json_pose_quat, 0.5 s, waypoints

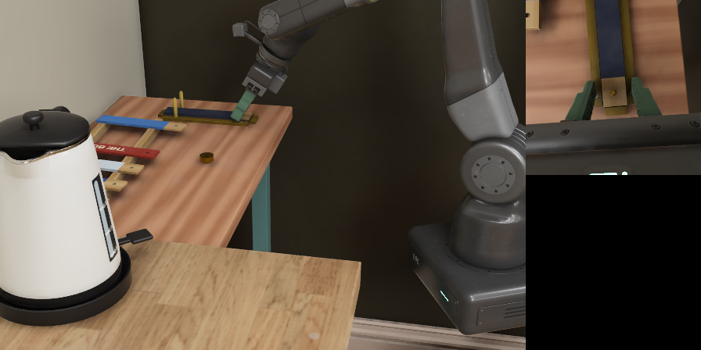R 446 -378 25, 46 -23 -86, -44 -90 0, 46. Camera 743 1129 620, -20 -88 -44, -97 23 -2
{"arm": {"position": [0.446, -0.378, 0.025], "rotation": [0.060, 0.938, -0.220, 0.261], "gripper": 0.046}}

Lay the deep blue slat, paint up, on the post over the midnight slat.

{"arm": {"position": [0.479, -0.345, 0.081], "rotation": [0.060, 0.937, -0.220, 0.264]}}
